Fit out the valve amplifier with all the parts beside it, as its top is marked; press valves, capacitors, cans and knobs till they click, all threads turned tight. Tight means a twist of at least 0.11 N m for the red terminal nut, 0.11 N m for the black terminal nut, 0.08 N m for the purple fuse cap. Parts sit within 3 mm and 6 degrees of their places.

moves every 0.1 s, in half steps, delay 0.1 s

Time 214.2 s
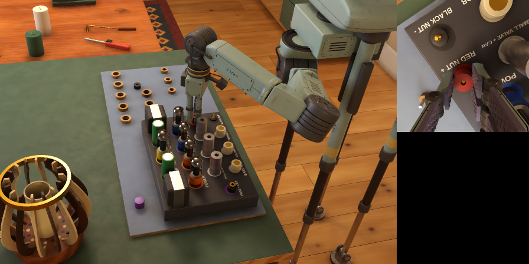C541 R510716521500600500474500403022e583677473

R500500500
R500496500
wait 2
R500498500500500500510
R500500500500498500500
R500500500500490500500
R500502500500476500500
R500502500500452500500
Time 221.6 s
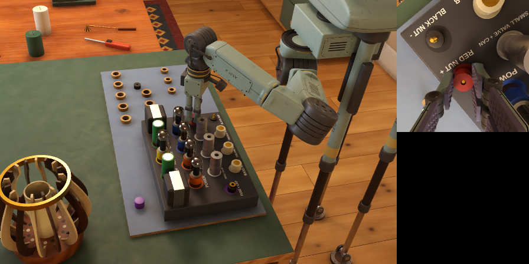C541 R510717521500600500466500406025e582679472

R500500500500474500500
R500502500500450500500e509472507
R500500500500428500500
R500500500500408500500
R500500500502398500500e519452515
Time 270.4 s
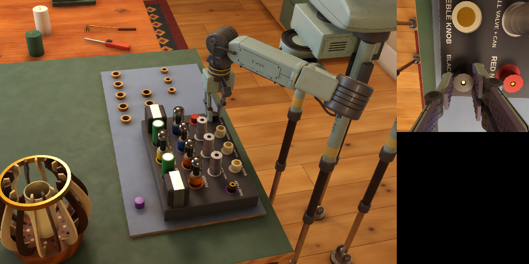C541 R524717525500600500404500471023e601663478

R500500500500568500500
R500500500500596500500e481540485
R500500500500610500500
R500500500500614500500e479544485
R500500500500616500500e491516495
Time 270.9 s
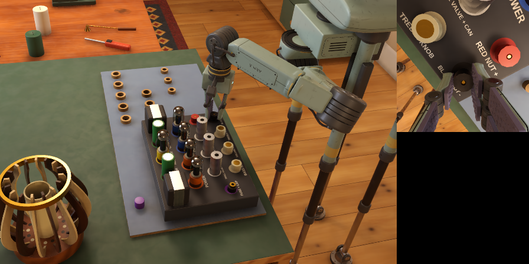C541 R525717525500600500408500540022e598671475

R498500500500614500500e498502498
R498500500500616500500e498498500
R498500500500618500500e500492502
R498500502500614500500e498498500
R498500502500616500500e498500500
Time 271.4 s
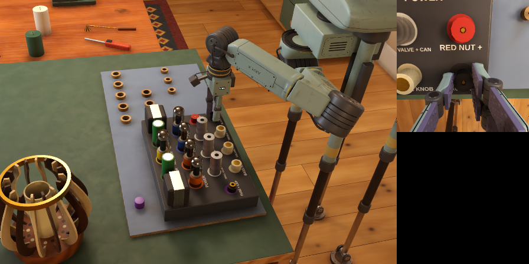C541 R525717525500600500496500600022e597673474

R498500502500618500500e500494502
R500500502500616500500e500498500
R501500504500616500500e498502498
R501500504500616500500e500502498
R501500504500616500500e500500500
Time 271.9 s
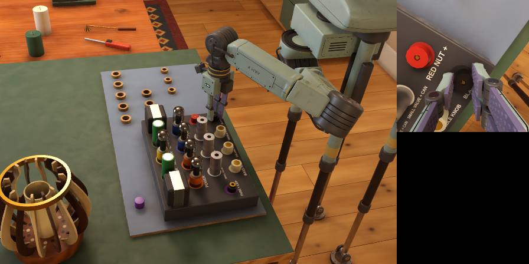C541 R524717525500600500577500563022e597673474

R501500504500616500500e500498500
R503498504500616500500e502498500
R503498504500616500500e502498500
R503498504500618500500e502496502
R503498504502616500500e502498502
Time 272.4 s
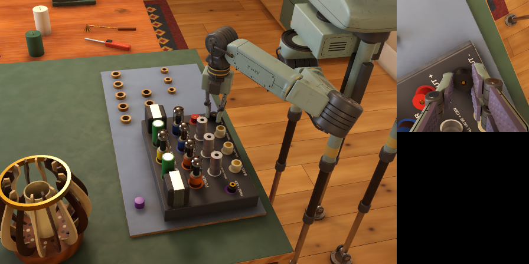C541 R524718525500600499595500468022e596673474

R503498504502616500500e502502500
R502498502500614500500e502496502
R504498501500618500500e502496502
R504498501500616500500e500508498
R502498502500610498500
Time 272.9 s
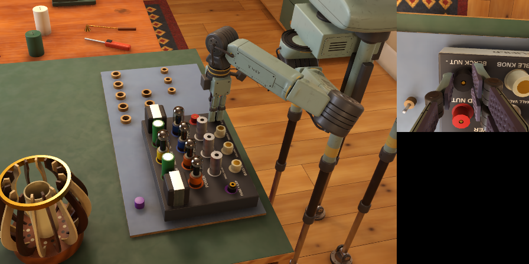C541 R524718525499600500511500401022e597674474

R502498500500594498500
R502498500500570498500e482534491
R502498500500538500500
hold
hold
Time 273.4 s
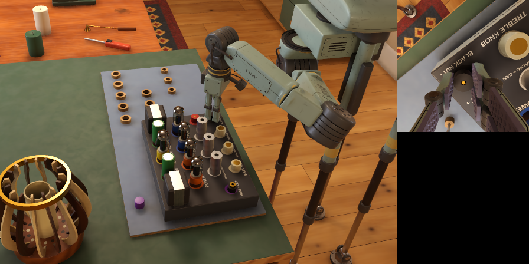C541 R524718525500600500460500408022e593681472

hold
R502500500500500500510
R502500500500498500500
R502500500500488498500
R500500500500474498500
R500502500500450500500
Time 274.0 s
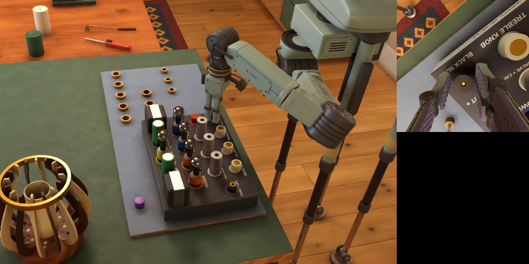C541 R524718525500600500463500407032e593680472

R500500500500426500500e522458511
R500500500500406500500
R500498500500392500500
R500500500500388500500e530436523
R500500500500386502500e521454519
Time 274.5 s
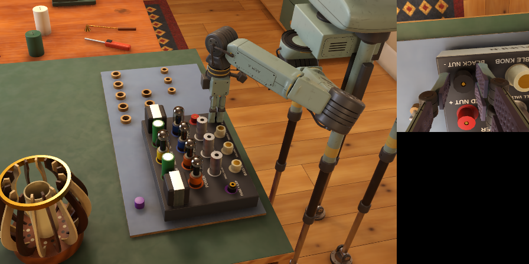C541 R524718525500600500538500407032e599666476

R500500500500386502500e514472512
R500500500500386500500e506494501
R500500500500386500500e500504498
R500500500500386500500e498506498
R500500500500388500500e500502498
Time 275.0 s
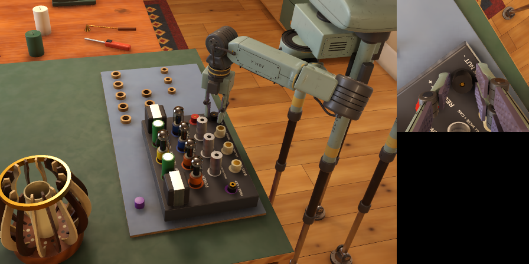C541 R524718525500600500598500482032e601663477

R500500500500384500500e500500500
R500500500500386500500e502500500
R500500500500386500500e502500500
R500498500500388500500e500500500
R500500500500386500500e502500500
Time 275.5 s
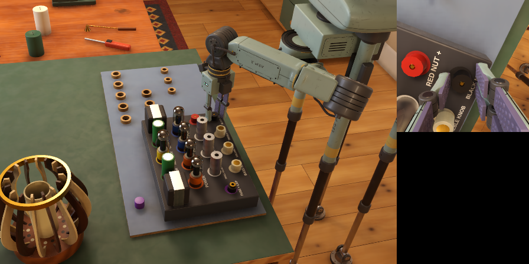C541 R524718525500600500575500566032e601663477

R500500500500386500500e502500500
R500500500500386500500e500500500
R500500500500386500500e500498500
R500500500500384500500e500500500
R500500500500386500500e500500500
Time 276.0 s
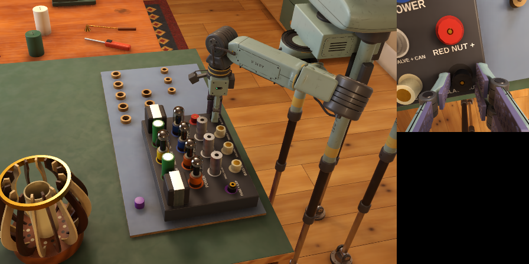C541 R524718525500600500485500599032e601663477

R500500500500388500500e500500502
R500500500500388500500e500500500
R500500500500386500500e497508496
R500500500500386500500e500498500
R500500500500390500479e500496502
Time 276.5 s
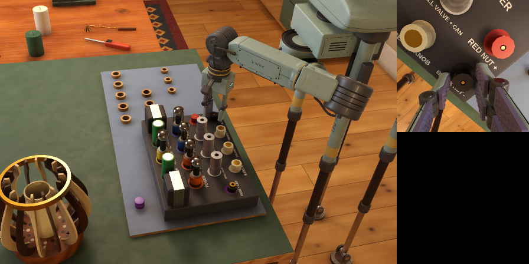C541 R524718525500600500408500540032e601663477

R500500500500408500500
R500500500500432500500e508480511
R500500500500464500500
R500500500500492500500
R500500500500530500500
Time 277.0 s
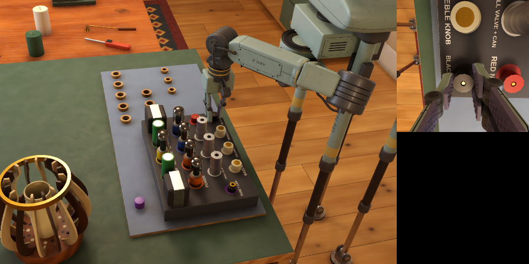C541 R524718525500600500404500471023e602660479

R500500500500566500500
R500500500500592500500
R500500500500606500500
R500500500500610500500
R500500500500610500500e484534489
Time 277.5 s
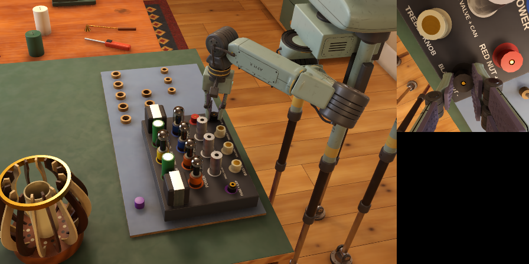C541 R524718525500600500407500538022e597672474

R500500500500610500500e495510497
R500500500500612500500e498504498
R500500502500612500500e498496502
R500500502500612500500e503490504
R500500502500610500500e500500500
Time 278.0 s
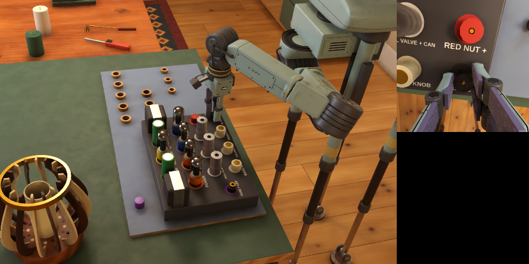C541 R524718525500600500470500596022e597674473

R500500502500612500500e498496502
R500500502500610500500e498500500
R500498502500614500500e498500500
R500498502500612500500e498500500
R501498504500610500500e496504499
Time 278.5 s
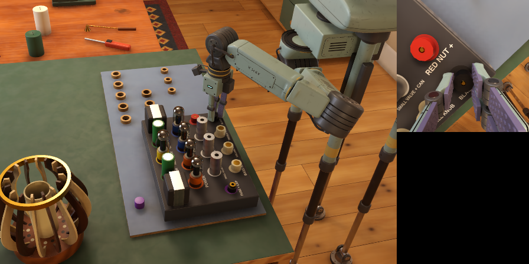C541 R524718525500600500571500571022e597674474

R501498504500610500500e500498500
R503498504500612500500e505490503
R503498504500612500500e502498500
R502498502500612500500e502496502
R502498502500612500500e502504498
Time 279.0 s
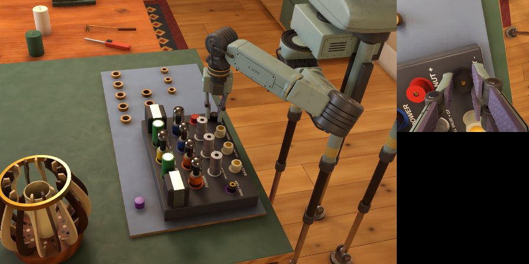C541 R524718525500600500598500481022e596673474

R502498502500612500500e500500500
R502498502500610500500e502500500
R502498502500608500500e500506498
R502498502500592498500e494504499
R500498500500568500500e503490504
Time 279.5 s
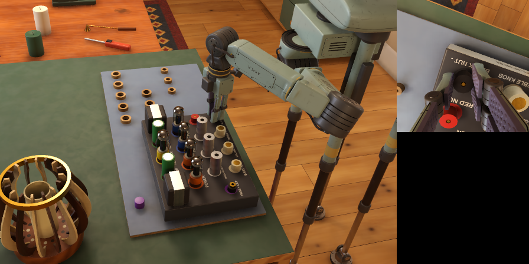C541 R525718525500600500542500409023e596674473

R500498500500540500500
R500498500500518500500
hold
hold
R502498500500500500511
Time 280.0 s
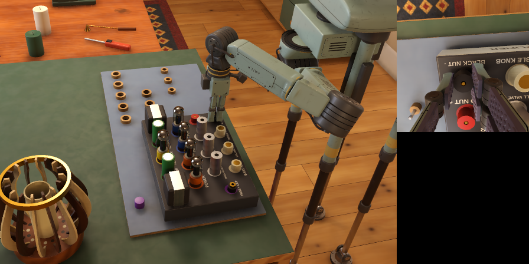C541 R524718525500600500519500402022e597673474

hold
hold
hold
hold
hold
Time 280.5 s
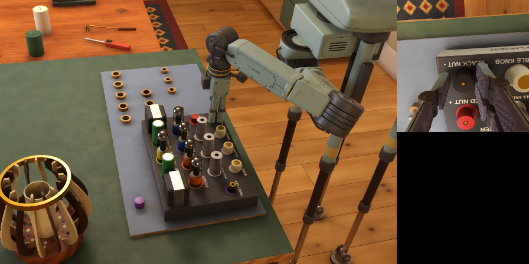C541 R524718525500600500519500402033e597673474

R500488500e501488504
R498474502500500500491e497480507
R495456505e491474508
R485448509e477468510
R465458522
R443478538
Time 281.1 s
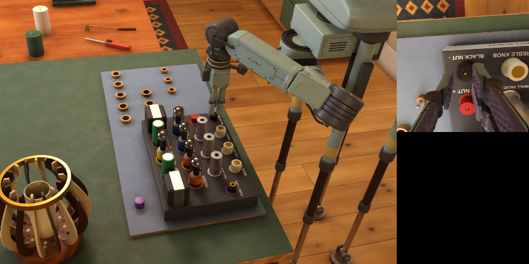C541 R523710526500600500519500402024e595668475

R425502547
R418518552
R418526552
R427530547e417488522
R443534536e434498517
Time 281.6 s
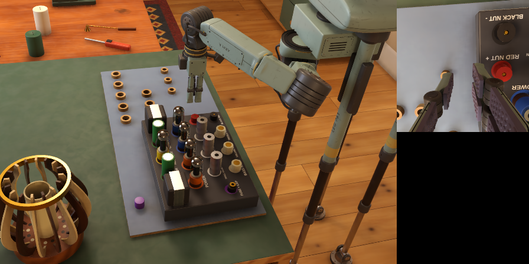C541 R503711539501600500519500402024e568661480

R462536525e450522504
R480534513e467536495
R493528505e481538493
R500514500e495524493
hold
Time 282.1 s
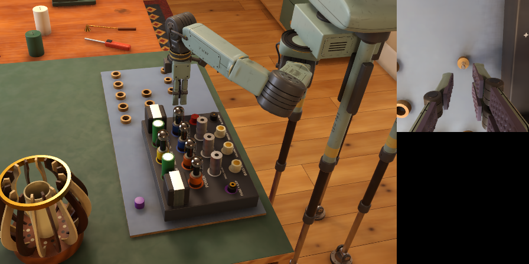C541 R496718544500600500519500402024e560666480

hold
R500502500
hold
R500512500
R502522500
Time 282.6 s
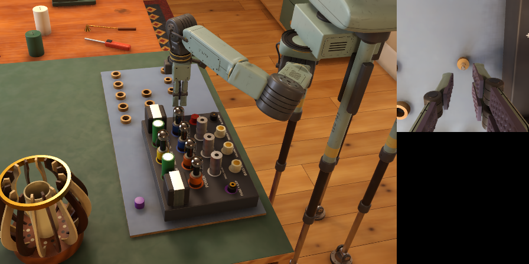C541 R496719544500600500519500402024e560667480

R502530500
R500530500
R500524500
R500516500500502500476
R500510500
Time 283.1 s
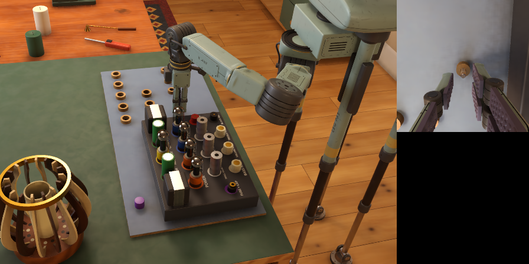C541 R496726544500600500519500402024e560671479

R500504500500500500500
R500502500
hold
hold
hold
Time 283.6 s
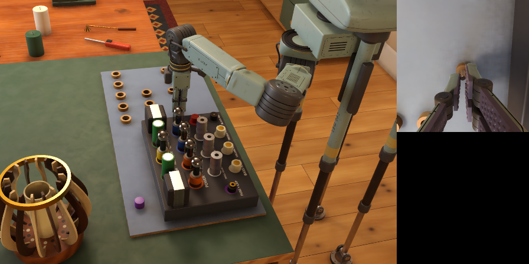C541 R496727544500600500519500402005e559671479

hold
R500486500
R500470500
R501446496
R505430491500498500500
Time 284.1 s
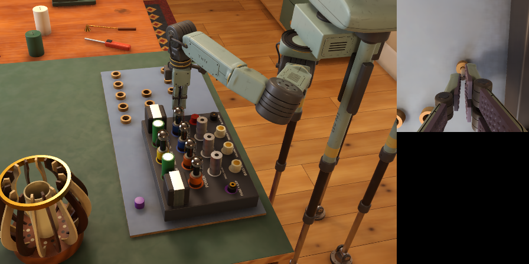C541 R497721543500600500519500402005e560669479

R510416474500496500500
R517408457500494500500
R526416435500492498500
R533428419500488498500e570480492
R537444407500486498500
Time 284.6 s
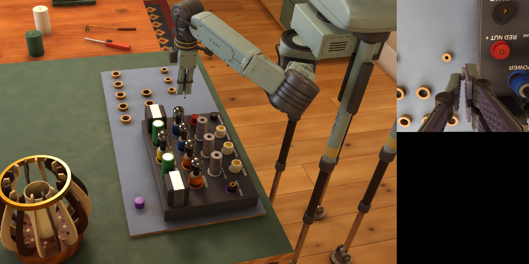C541 R501700531500600500525500403005e572662479

R542454400500484500500
R541468396500482500500
R541478396498480498500e583492500
R545484391498478498500e587478510
R545488393498476498500e579486509
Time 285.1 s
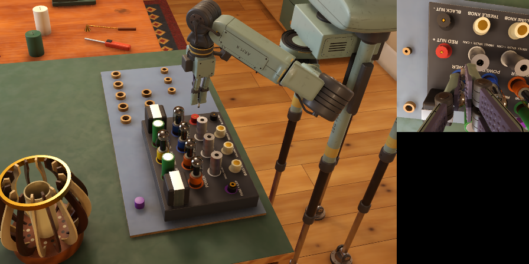C541 R512691505500600500540500408005e593662477

R545492391500476500500e566504505
R543496391500478500500e555514503
R543500393498482500500e547512504
R545504391498482498500e551490514
R545512393498484498500e545490515
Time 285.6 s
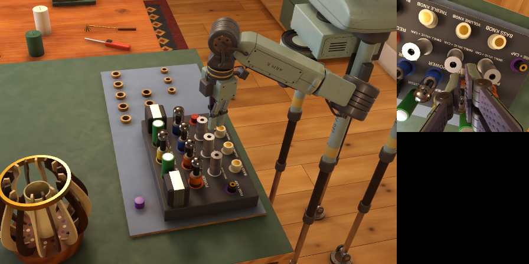C541 R524691477500600501556501417005e608663479

R543518395498488500500e536504508
R538530402498492500500
R534540411498494500500
R524550439498494500500
R514554463
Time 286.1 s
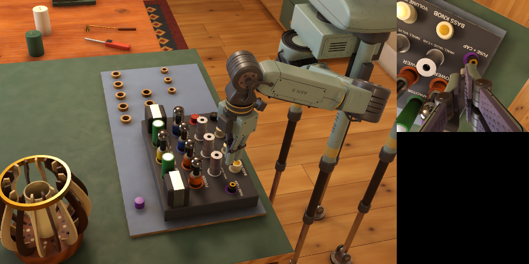C541 R533699454500600500563501422005e614668479

R505548483
R501534496
R500516500
hold
R498500500
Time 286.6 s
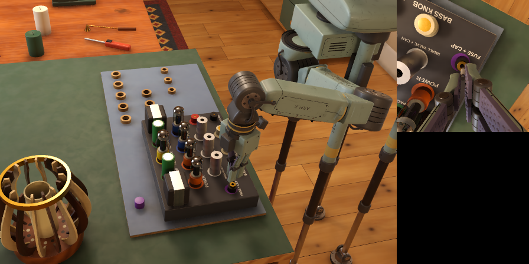C541 R534706451500600500563500423005e616672478

hold
hold
hold
R500508502
R500514502
R500514500
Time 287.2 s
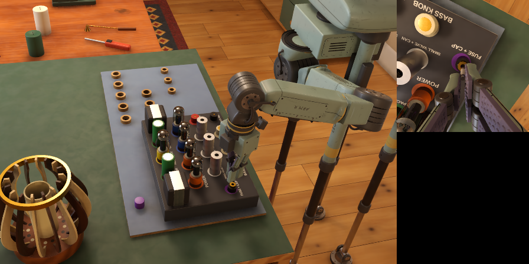C541 R534707452500600500563500423005e616672478

R500510500
R500508500
R500508500
R500506500
R500506500
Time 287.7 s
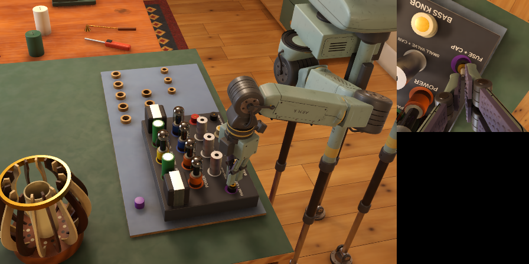C541 R534709452500600500563500423005e617673478

hold
hold
hold
R500506500
R500514500
R500518500
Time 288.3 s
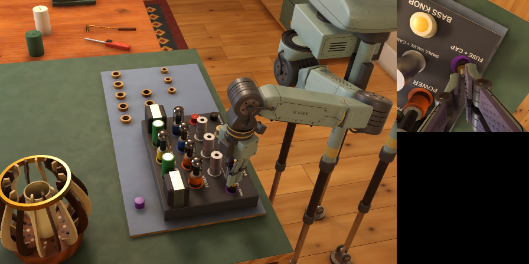C541 R534711452500600500563500423005e617674478

R500516500
R500514500
R500510500
hold
hold
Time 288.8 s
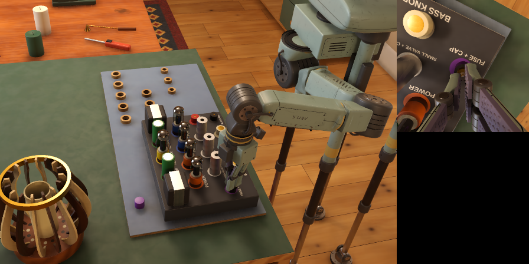C541 R534714452500600500563500423005e617676477

R500500500500500500510
hold
hold
hold
hold
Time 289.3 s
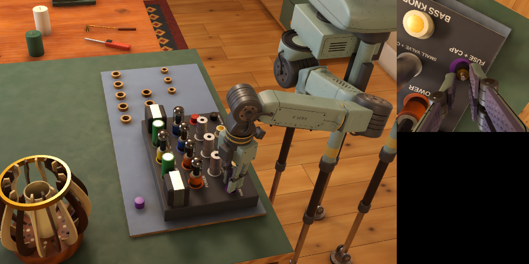C541 R534714452500600500563500423016e617676477

hold
R500488500
R500472500
R494448501
R486434500
R465422496
R444424495500496500526
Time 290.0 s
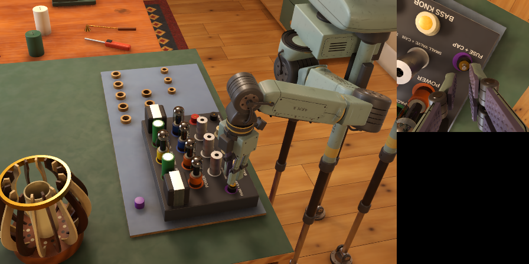C541 R532703452499600500563500423016e612669478

R430436493500478500500
R430458493500456498500
R440476494500436500500e440464506
R448484494500422500500e450476504
R461492496498416500500e462488502
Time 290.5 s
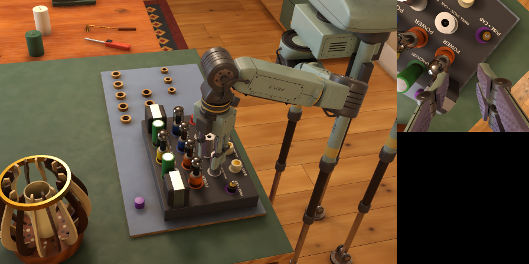C541 R517691450500600500582500443041e597661478

R465496498498414500500e468494501
R469498497498412500500e470496501
R471498497500412502500
R473500496500412502500
R473498498500414500500
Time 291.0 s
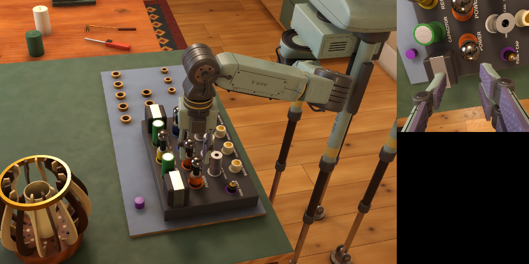C541 R507690449500600500597500523042e587658479

R473498498500412500500e472494505
R471500497498410500500e469506499
R471502497500414500500
R469502497500414500500
R463504498500412500500
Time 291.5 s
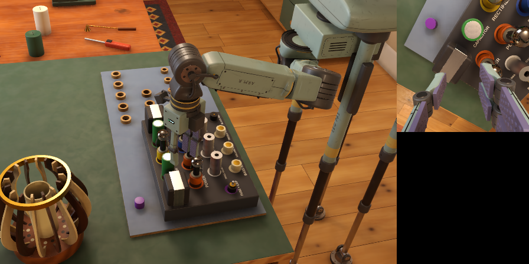C541 R501689449500600500560500580042e580658479

R457508497498416500500
R442516493498426500500
R432528493498442500500
R426554494500466500500
R430576493
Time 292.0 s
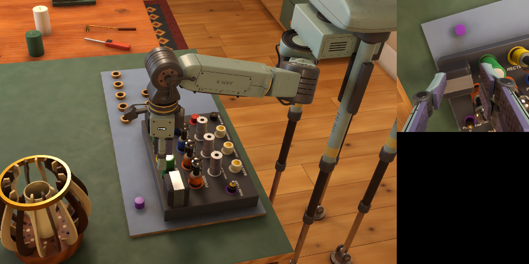C541 R486694447501600500493500600042e563659482

R444590495
R461594496498500502500
R481584497
R492570499
R498550500
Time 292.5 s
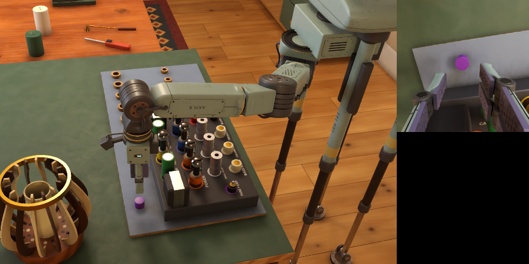C541 R475714446500600500490500599042e557668481

R498532500
R500516498
hold
hold
hold
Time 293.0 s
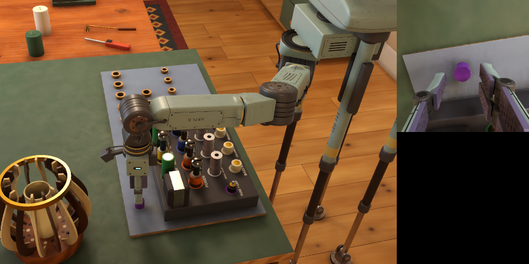C541 R475722446500600500490500599042e559672479

R502512500
R502526500
R502536500
R500534500
R500526500
R500518500500500500460
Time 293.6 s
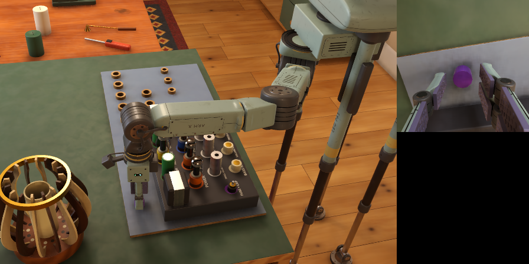C541 R475728446500600500490500600042e560675478

R500510500500500500460
R500506500500500500460
R500502500500500500463
hold
hold
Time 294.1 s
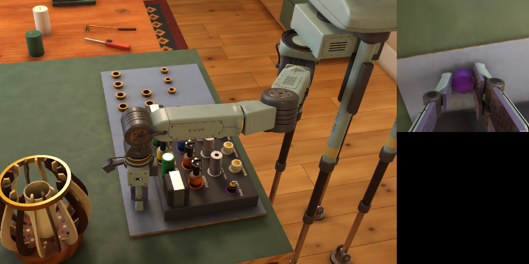C541 R475730446500600500490500600024e560676477

hold
hold
hold
hold
Re499516496
